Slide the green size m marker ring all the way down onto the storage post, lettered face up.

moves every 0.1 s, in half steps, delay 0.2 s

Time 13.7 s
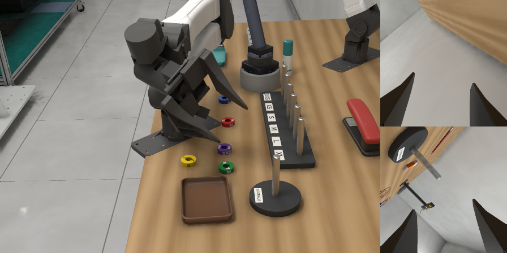C530 R513608437570518431562437547075 L637608503515517402575562522075

hold
R500500500507504496500
R498502500521510492500
R498504502538518484500
R499504504550524477500
R499506504560528475500
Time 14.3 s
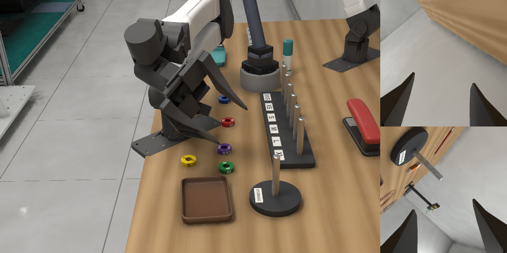C530 R513609437567523430561429535075 L637608503515517402575562522075

R497508505567532476500
R497512507569534478500
R498514511569534480473
R499516513570536483500
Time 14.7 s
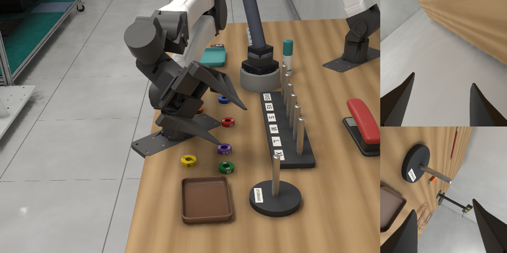C530 R513611438558542431550414490075 L637608503515517402575562522075

R497518513569536488500
R497520513570538492500
R497520513571538498500
R497522513573538505500
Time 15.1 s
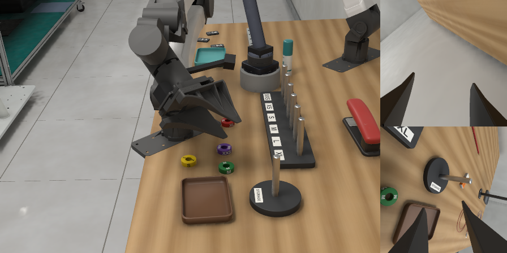C530 R512614441549567444534426442048 L637608503515517402575562522075

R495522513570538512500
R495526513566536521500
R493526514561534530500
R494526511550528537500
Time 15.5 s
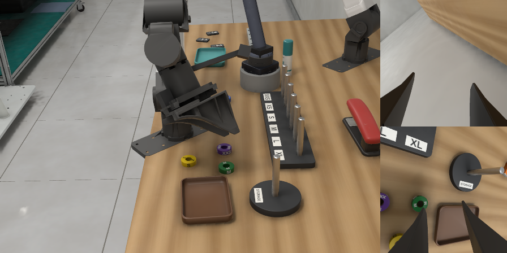C530 R512619444533590471519464409048 L637608503515517402575562522075

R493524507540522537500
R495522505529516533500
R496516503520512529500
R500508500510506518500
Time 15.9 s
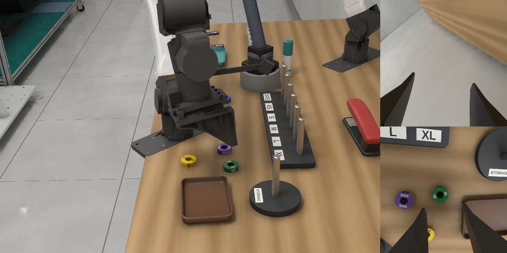C530 R510623446508600496509495401048 L637608503515517402575562522075

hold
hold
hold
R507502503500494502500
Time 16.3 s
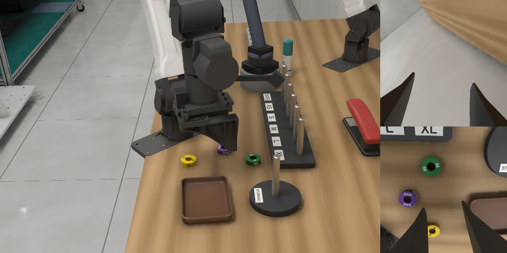C530 R510625447501600500507500400048 L637608503515517402575562522075

R513504505500484502500
R519504504498474500500
R519504504498466500500
R519506504498462500500
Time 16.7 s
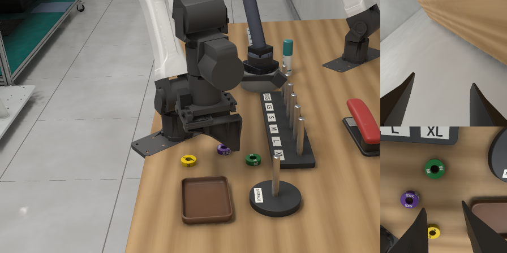C530 R512625448500600500516500401048 L637608503515517402575562522075

R517508505498460500500
R517508503498460500500
R515508503498458500500
R515508503498458500500
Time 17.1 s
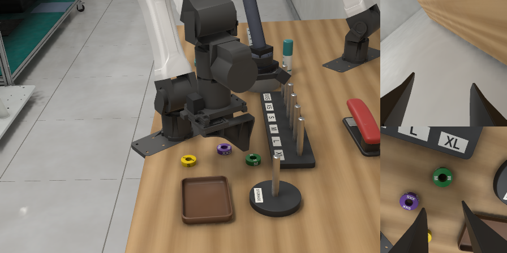C530 R515627449500600500540500408048 L637608503515517402575562522075

R515508503498458500500
R517510503498460498500
R517510505498460498500
R517512505496460501500
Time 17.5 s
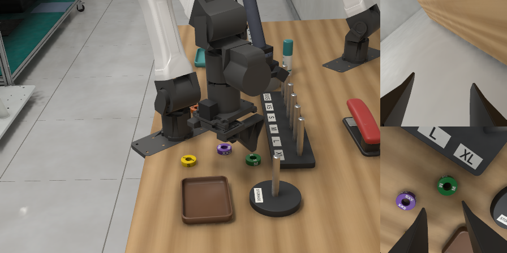C530 R518629450500600500563500422048 L637608503515517402575562522075

R517514505498460500500
R517516505498464500500
R517516503498470500500
R517518505498478500500
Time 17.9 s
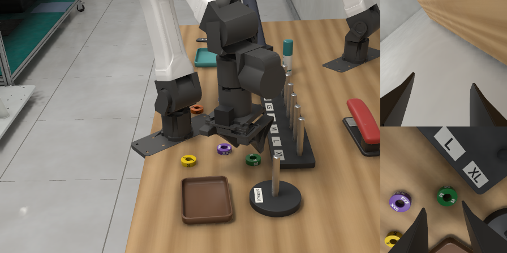C530 R521631452500600498580499440048 L637608503515517402575562522075

R513520503500486500500
R507516505500492500500
hold
hold
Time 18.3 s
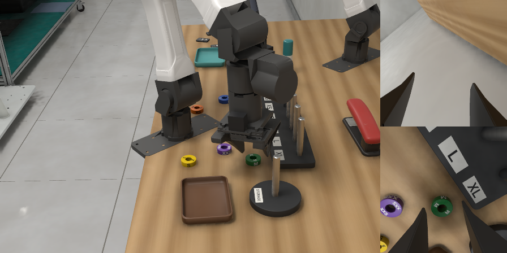C530 R524634452501600498586498449048 L637608503515517402575562522075

hold
R496506499500498500491
R492508500500500500500
R492510500
